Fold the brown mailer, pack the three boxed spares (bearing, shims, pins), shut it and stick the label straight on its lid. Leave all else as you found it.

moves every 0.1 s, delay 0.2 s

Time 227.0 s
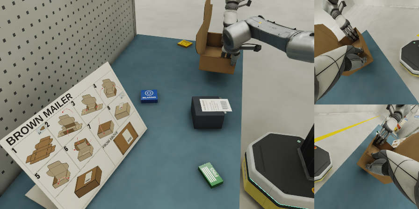C539 R596639560501600503475503403004t524580622i529601633m506600641r483599635e658551639 L578639481499600498478498403007t527411615i530389631m506386641r481385631e612565384

B502511492
B502511492
B502510492
B502510492
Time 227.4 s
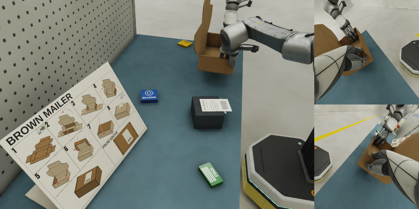C539 R596639559501600503473504404004t524580622i529601633m506600641r483599635e659551636 L576639480499600498476498403007t527411615i530389631m506386641r481385631e608565383

B502509493
B502508494
B501507495
B501506496
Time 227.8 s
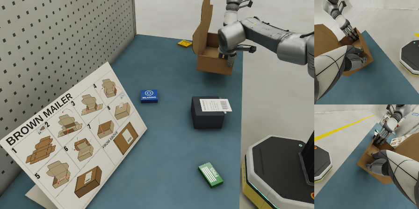C539 R596639558501600503471504404004t524580622i529601633m506600641r483599635e661551634 L574639479499600498473498404007t527411615i530389631m506386641r481385631e604565381

B501504497
Lm500504501 B501502498
hold
Lr502507502 B500502498
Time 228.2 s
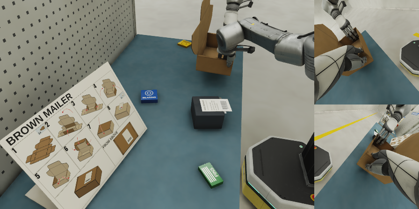C539 R596639557501600503470504405004t524580622i529601633m506600641r483599635e661551632 L573639479499600498472498404007t527411615i530389631m506386641r481385631e602565380

B500504497
B501506496
Li499510502 B502507495
B502509493
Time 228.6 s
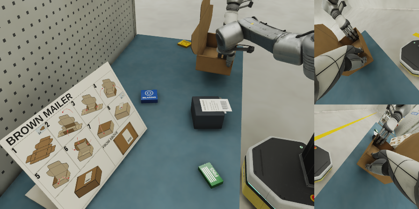C539 R596639557501600503469503405004t524580622i529601633m506600641r483599635e662551632 L573639479499600498472498404007t527411615i531389631m506386641r481385631e601565380

B502510492
B502510492
B502509493
B501508494
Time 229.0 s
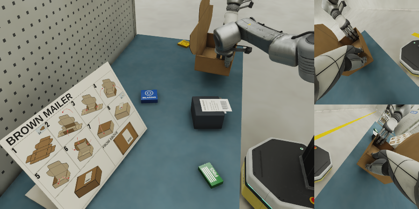C539 R596639556501600503468504405004t524580622i529601633m506600641r483599635e663551630 L571639478499600498470498405007t527411615i531389631m506386641r481385631e598565379

B501506496
B501504497
hold
hold
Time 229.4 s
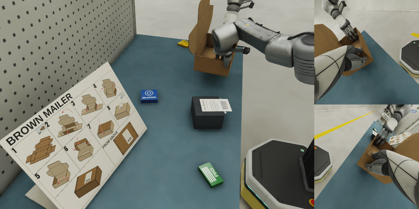C539 R595639555501600503466504406004t524580622i529601633m506600641r483599635e664551627 L570639477499600498469498405007t527411615i531389631m506386641r481385631e594565378

hold
hold
hold
R501498499500500500500 L501498499500500500500
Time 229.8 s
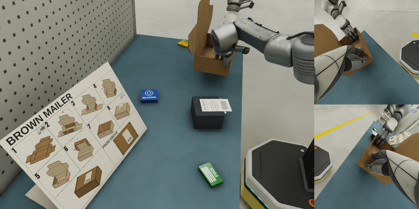C539 R595639555501600503466503406004t524580622i529601633m506600641r483599635e664551627 L570639478499600498468498405007t527411615i531389631m506386641r481385631e594565378

hold
Rt503511492i500489500 Li498513502m500505500r502514503
Ri499487500m500491500r501492500 Lt502494494r502514503
hold
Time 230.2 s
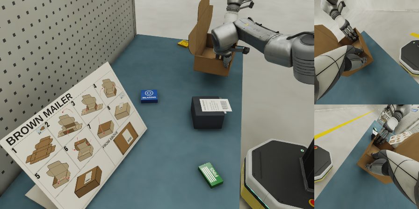C539 R595639555502600504466505406004t524579622i529600633m506600641r483599635e664551627 L570639478499600498468498405007t526412615i531390631m506387641r481387632e594565378

Rt502510493 Li499512501m500504501
hold
Rt502509493
R502499501
hold
Rt502511492
hold
hold
Lm500503500
hold
Ri499487500
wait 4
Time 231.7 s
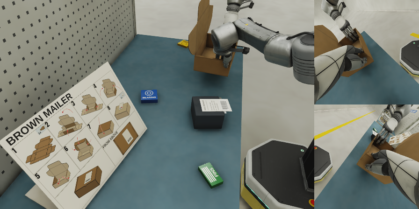C539 R595639554502600503466504406004t524579623i529599632m506599641r483598635e664551627 L570639478499600499467499405007t526413616i530391632m506388641r481389633e594565378

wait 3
Lm500502501r502512502
R501499501 L500499498
R492510501500498501500 L497507496499496500500m500503501
R481524501500495501500 L493518494499494500500
R476533501500494500500 L491526493500493500500m500503500
R477534501500495500500t502510492 L491527494500493501500
R485530501501496501500 L494525495500494501500m500502500
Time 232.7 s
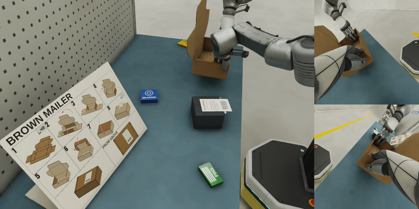C539 R590645554501600503471503404004t524579623i529599632m506599641r483598635e660555625 L568644477500600498471498404006t526413616i530392632m506389641r481389633e594567378

R493526502501498501500 L497522496i499511502
R498522502t503512491 L500518497
R500519502t502509494 L500515498t501495496m500501500
R501512502i501497501m500503500r499503500e495508494 L499510498500498500500t501496497i500503501m500493499r501503501
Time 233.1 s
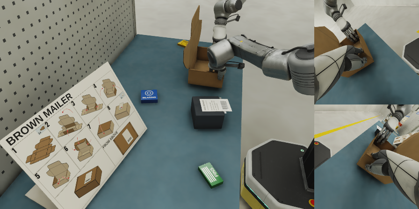C539 R584657554502600502475503403004t524579622i529599632m506599641r483598635e654564619 L566655476500600498476498403006t526413616i530392632m506389641r481390633e596574379

Rt502508494i503516497m500520497r497520496 Lt500499500i502483495m500478493r499486496
Rt501506496i505537488m500545487r495539487 Li504472489m500462484r497475491
Rt501505496i505537485m500541486r495538485 L500500499r496476489
R501499499t501505497i503528485m500530485r497525487 Li502481488m500480488r496479487
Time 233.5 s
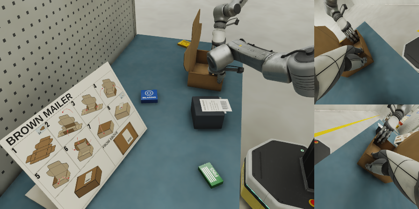C539 R584662555501600503475503403013t525581621i531609631m506612640r481610633e653567617 L566658475500600498477498403018t526413616i532383630m506375637r481381631e597576380

Rt501506496i501511493m500513491 Li501490493m500493495r498489492
Rt502507495i500503498 Lt500498499r499495496
Rt502507494 Lr500499500
R501497501 L501497498
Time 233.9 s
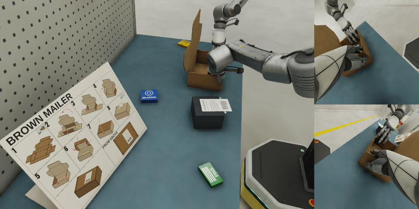C539 R584662555501600503475503403047t525584619i535644616m506651624r477643618e653567617 L566659475500600498478498402044t526413617i535358617m506348623r477357617e597576380

R502496503t502507494 L500497495
R503496506t502507494 L499497493t501497498
R504497507i500499500 L498498492
R504498506t500501499 L499498494t500499499
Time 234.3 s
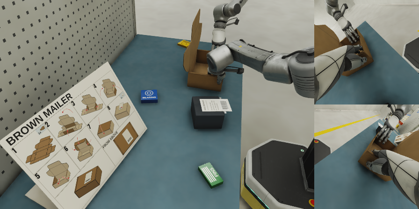C539 R584661556501600503475503403042t527589615i535643616m506652623r477643618e653567617 L565658474500600498478498402043t526412616i535357616m506348623r477356617e597576379

Rt499497503 Lt500501500
Rt499496504 L501498499
hold
R501498500i501500501 Lt500501501
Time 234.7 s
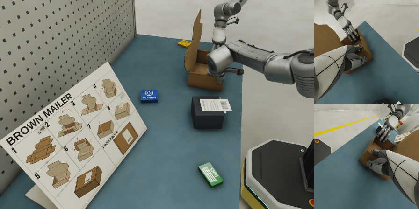C539 R585661558501600503475503403040t527590614i535642616m506652623r477643618e655566619 L565658472500600498478498402042t527411615i535357616m506348623r477356618e598575378

R502489502 L499490500
R502477504 L498479500r500501500
R503465507 L497468499
R504459509 L498463496e495480496
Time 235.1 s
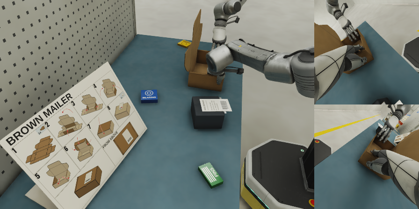C539 R585659559501600503475504403042t526588616i535643617m506652623r477643618e655565619 L564656472500600498478498402043t526412616i535357616m506348623r477356618e597575378

R505456512i499500500 L497460491
R505456514e508474509 L497461487r500499500
R505469511e504483505 L498473490
L499487495
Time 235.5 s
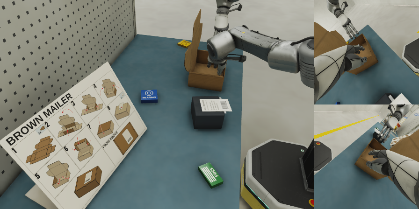C539 R586643563501600503475503403042t526588616i535642617m506652623r477643618e659556624 L563641470499600498478498402043t526412616i535357616m506348623r477357618e597566374

R501498501 L500497499
hold
hold
hold
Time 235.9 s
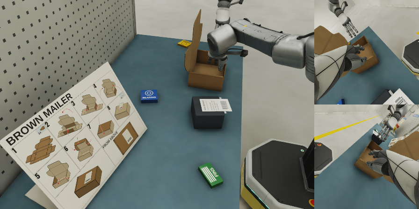C539 R587637565501600503475503403042t526588616i535642617m506652623r477643618e661551626 L562637468500600498478498402043t526412616i535357616m506348623r477356618e597562372

hold
R502498500 L502498500
hold
hold
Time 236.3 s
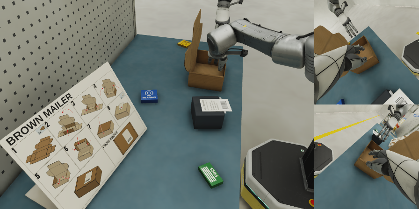C539 R587638565501600503475503403042t526588616i535642617m506652623r477643618e661551626 L562637468500600498478498402043t526412616i535357616m506348623r477356618e597562372

hold
R501498499 Lt500501501i500501501
Lt497515510i497507506m500504503r501501501
Lt490547520i494517512m500515508r504507505
Lt486577518i492525516m500530511r507515509
Lt486580507i493519511m500532509r509525511
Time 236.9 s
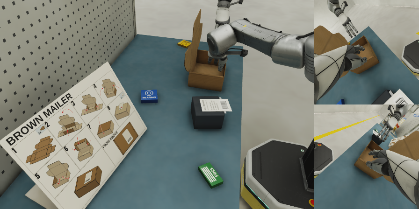C539 R587637565501600503475503403042t526588616i535642617m506652623r477643618e661551626 L562637468500600498478498402045t526415619i534359618m506348623r477356618e597562372

Li496512506m500520504r508520508
Lt496528495i498508503m500511501r505513504
Lr502507502
hold
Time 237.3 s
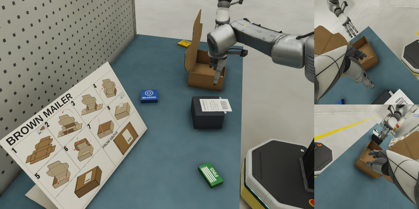C539 R587637565501600503475503403042t526588616i535642617m506652623r477643618e661551626 L562637468500600498478498402100t510500636i525385634m506382635r487380630e597562372

Rt500499500i500499500
Rt496484510i498494505m500496503r500499501
Rt490451521i495489509m500485508r503493505
Rt486423519i492479514m500471511r507483510
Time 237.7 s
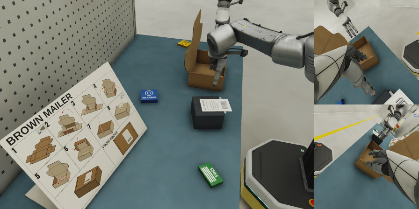C539 R587637565501600503475503403042t526588616i535642617m506652623r477643618e661551626 L562637468500600498478498402103t509510633i525390636m506387635r489387631e597562372

Rt486420507i493480512m500469509r509480510
Ri495485508m500480505r508478508
Rt496472495i498490504m500488501r505485504
Rr502492502
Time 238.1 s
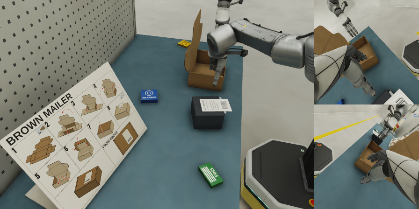C539 R587637565501600503475503403089t513518638i527622631m506624634r484628627e661551626 L562637468500600498478498402103t509510633i525390636m506387635r489387631e597562372

hold
R502498503500503500500 L499498496500497500500
R504496511500510500500 L494497487500490500500
R505495518500516501500r500499500 L489496480501484500500
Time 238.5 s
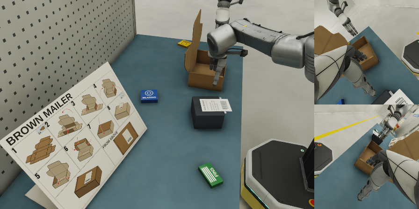C539 R587637565501600503475503403103t509490633i525610636m506612635r489614631e661551626 L562637468500600498478498402103t509510633i525390636m506387635r489387631e597562372

R505493521500519501500 L485495477501481500500
R503494521500520501500 L482495479501480500500
R501495522500520501500 L478496482501480500500
R499496522500520501500t500501500i500502499 L474498486501480500500
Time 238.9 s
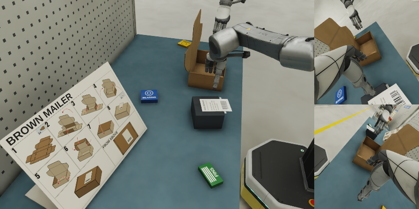C539 R588636571501600503457503410103t509490633i525610636m506612635r489613631e668548629 L558636461501600499497499400103t509510633i525390636m506387635r489387631e601560366

R496495523500520500500 L469499489501480500500
R493495523500520500500 L467499494501480500500
R490496523500520501500 L463500498501480500500
R488497523501520501500m500499500 L459500502501480500500m500501500e488511518
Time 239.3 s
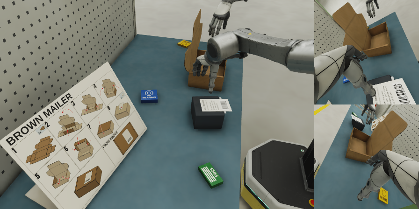C539 R587635581502600503433503426103t509491633i524608636m506612635r489613631e675546632 L547635455502600501526500403103t509510633i525390636m506387635r489387631e603560363

R486497524501520501500 L455501506501481500500
R483497523500520501500 L453502509500481500500
R481499522500520501500 L453503512500480500500
R478499521501520502500r500499500 L454503515500480501500t500499500i500499499r500501500
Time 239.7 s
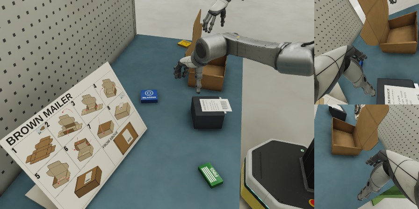C539 R582634590502600502415503448102t509491633i524607636m506612635r489613631e677548633 L530636455503600503552501414103t509510633i525390636m506388635r489387631e599563369

R477500520501520501500e487517494 L455504516501480501500
R477501519501519501500e485516493 L458504517501480501500
R476502516501519501500 L462504517500480501500
R476504514501520501500t500501500i500504499m500499500 L467505517500480501500
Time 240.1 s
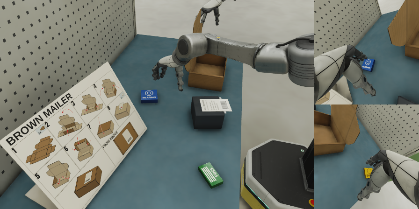C539 R573634599502600501403502474102t509491633i524607636m506612635r489612631e676553631 L511638460504600504573500432103t509509633i524392636m506388635r489388632e592570383

R476505512501520501500 L472505516500480502500
R477507510501520501500 L478505515500480501500m500501500
R478507508501520501500 L485505513500480501500
R479508505501520501500r500499500 L490505511501480501500
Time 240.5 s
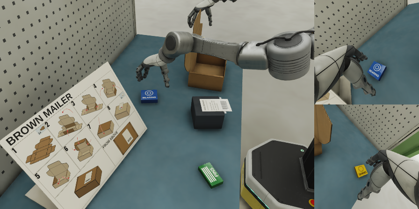C539 R562636605502600501400502502102t509492633i524609636m506611635r489612631e670559628 L496641466503600506589501455102t509509633i524393636m506388635r489388632e587575398

R480509503501520501500i500499500 L495506509501480501500
R481510501501520501500 L499505508500480500500
R483511499501520501500 L503505508500481500500e501509524
R484512498501520501500t500501501 L504505506500484500500
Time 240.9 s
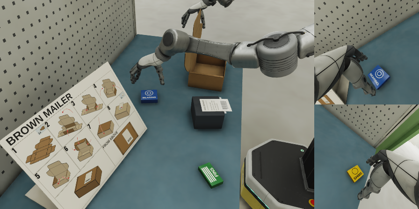C539 R553640608502600501405501530102t509492633i524610636m506611635r489611631e662568622 L490643471501600508598501482102t509509633i524393636m506389635r489388632e587580409

R484513497501520501500 L504502503500490501500
R487511496501517501500m500499500
R493505496501510500500e484507484 L502498499500500500500
Re491502492
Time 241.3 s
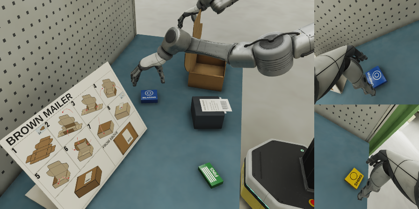C539 R546645609501600500417500556102t509492634i524610635m506611635r489611631e653575614 L491646473499600509600500505102t509509633i524393636m506389635r489388632e587583414

hold
hold
L501498500
hold
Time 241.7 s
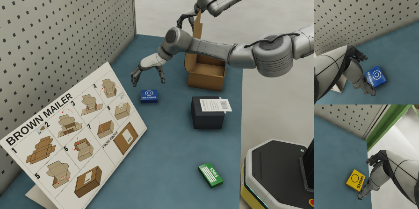C539 R544647608501600501422500563100t509493634i524610635m506610635r489611631e650577611 L491646473499600509600500505102t509509633i524393636m506389635r489388632e587583414

R500498499
hold
hold
hold
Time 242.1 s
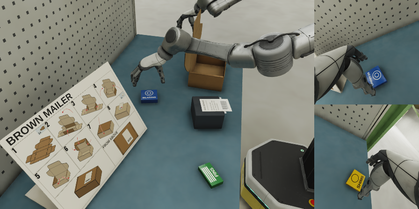C539 R544647608501600501422500563100t509493634i524610635m506610635r489611631e650577611 L490646473499600509600500505102t509509633i524393636m506389635r489388632e587583415

R500514499500501500500t500501500i500498500m500497500r500497500 L502514499t500499501i501496499m500502500r500502500
R499529499500502500500t500502501m500498501r500495500 L501529499t500497501r500501500
R499536498500502500500t500509502i500495502m500496501r500495500 L501536500i500500499m500503500r500503500
R500530499t500501500i501498500m500497500r500498500 L501529500t500494501i500499500m500501500r500505500
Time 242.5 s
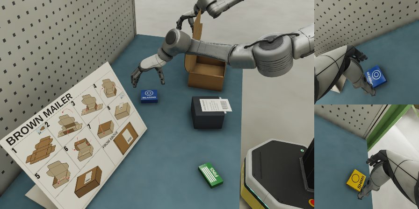C539 R543651608501600501423500563098t509494634i524608636m506608635r489609631e649578610 L491650473499600509600500504102t509509633i525392636m506389635r489389631e587584415

R501525500t500501499i501497500m500496500r500497500 L502524499t500499500m500502500r500501500
R502520500i500500499m500496500r500497500 L503519499500499501500t500498499i500501499m500503500r500502500
R502511499t500501499i500500498 L503511499t500501500i500502500m500501500r500501500
Ri500505498m501500500 Lt500491501i500505501m500503500r500502500
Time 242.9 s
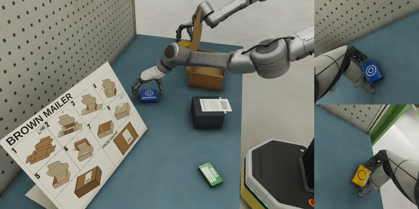C539 R543664608501600501424501565089t510497634i525601638m506604635r489605631e648585604 L490662473500600509600500505097t510504634i525390636m506392635r489392632e590589422

R501498499t500507501i500504499m500498500 Lt500499500i500501500m500501500
Rt500501500i500505499m500499500r500498500 L502498499t500499500r500503500
Rt501503500i500498499m500496500r500495500 Lt499495500i500504500m500503500r500506500
R501498499500501500500t500502500i500498499m500495500r500494500 Lt500500499i500501499r500502500
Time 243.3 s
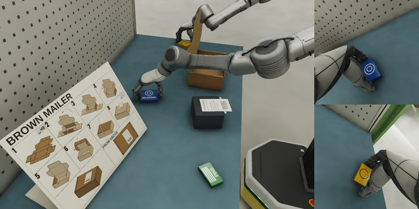C539 R543666608501600501424500565087t510501634i525607636m506602636r489603631e647587602 L490665474499600509600501505089t510500635i525395636m506394635r489394631e590591424

Rt501503500i500498500r500494500 Lt500498499i500504499m500505500r500503500
Rt501504500i500496500m500495500r500494500 Lt500499499i500504499m501505500r500505500
Rm500495500r500495500 Lt501495500i500506500m501505500r500504500
Rt501503500m500495500r500495500 Lt501494500i500507500m500505500r500505500
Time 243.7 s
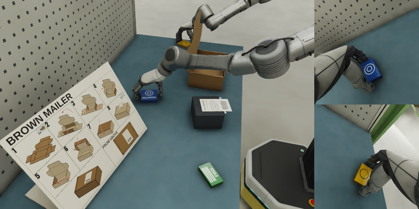C539 R543666608501600501424500565081t511503634i525604636m506597636r489596631e647587602 L490665473499600509600501505084t510499634i525398635m506398635r489398631e590591424

Rt501503500i500496500m500495500r500495500 Lt501494500i500507500m500505500r500505500
Rt501504500i500496500m500495500r500495500 Lt501495500i500507500m500505500
Ri500496500m500495500r500499500 L502498499t500499500i500502500m500505500r500505500
Rt500499500i500496500m500500499 Lt500496500i500503500m500501500r499500500
